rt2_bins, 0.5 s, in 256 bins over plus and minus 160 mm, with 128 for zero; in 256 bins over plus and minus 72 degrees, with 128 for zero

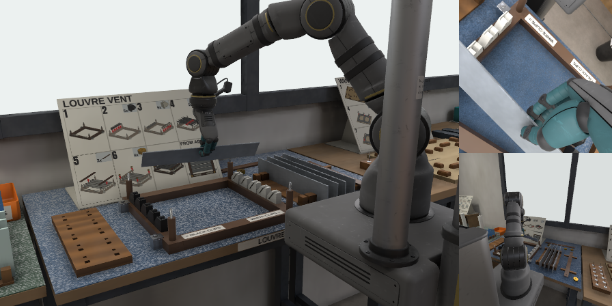R 471 213 145, 58 -4 -82, -81 13 -58, 0, tips 12 33 104, 19 44 105, 5 44 104. Base. Camera -467 687 421, 83 -49 -26, -51 -86 -1

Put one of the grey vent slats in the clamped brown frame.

0 130 138 103 126 126 134 253 128 128 128 128 128 128 128 128 128 128 128 128
